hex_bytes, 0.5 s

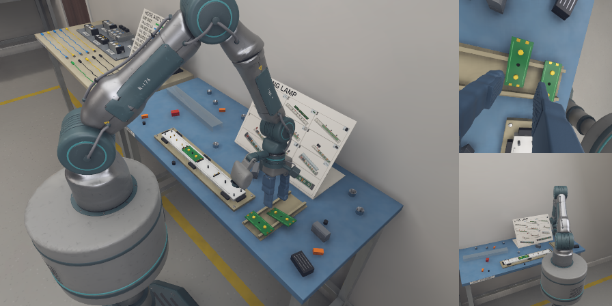R 132 773 694, -3 96 -26, -81 -18 -56, 48. Base. Camera 853, 1 64 77, 100 -1 0

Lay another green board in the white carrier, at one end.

A2C76894580585F81F783800800800
